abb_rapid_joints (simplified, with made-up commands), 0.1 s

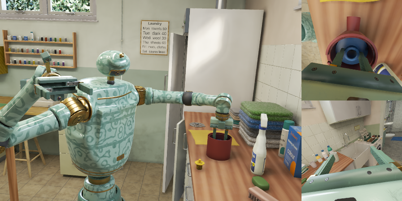R joints -25 73 94 138 -145 91 12, 374 -489 424, 95 -30 -7, -30 -96 1, 110. L joints 95 44 -78 79 -136 122 100, 573 302 86, -1 -1 -100, 95 31 -1, 44. Torso joints 288. Base. Camera 927 -932 558, -53 82 -22, 84 55 4
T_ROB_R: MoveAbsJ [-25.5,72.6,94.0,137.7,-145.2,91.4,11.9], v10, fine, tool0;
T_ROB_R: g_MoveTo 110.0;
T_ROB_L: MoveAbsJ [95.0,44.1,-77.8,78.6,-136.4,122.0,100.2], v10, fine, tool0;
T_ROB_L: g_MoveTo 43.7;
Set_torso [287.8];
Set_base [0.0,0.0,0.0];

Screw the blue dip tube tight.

T_ROB_R: MoveAbsJ [-25.6,73.1,93.8,137.5,-145.5,91.3,12.3], v20, fine, tool0;
T_ROB_L: MoveAbsJ [95.5,44.3,-81.2,78.3,-132.8,117.2,78.3], v150, fine, tool0;
T_ROB_L: g_MoveTo 37.7;
Set_torso [286.9];
Set_base [0.0,-0.1,0.0];
